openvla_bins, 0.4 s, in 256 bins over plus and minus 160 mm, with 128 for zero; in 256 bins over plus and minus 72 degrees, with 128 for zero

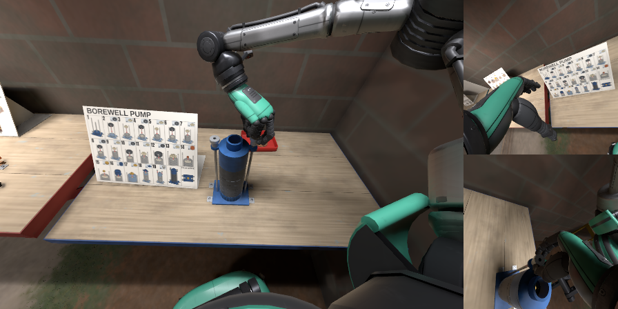R 64 -51 421, 1 68 73, 83 41 -39, 19, tips 15 30 124, 23 63 125, 5 65 125, -10 43 56, -22 41 51. L -364 -76 189, -4 69 72, 34 69 -64, 96, tips 15 12 123, 21 -106 124, 4 -106 125, -13 -107 122, -28 -104 102. Base. Head -20 40. Camera 1308, 4 -69 -72

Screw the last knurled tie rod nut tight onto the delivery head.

128 131 131 128 128 128 12 128 128 128 128 128 128 128 128 128 128 128 128 128 128 128 128 128 128 128 128 128 255 128 128 128 128 128 128 128 128 128 128 128 128 128 128 128 128 128 128 128 128
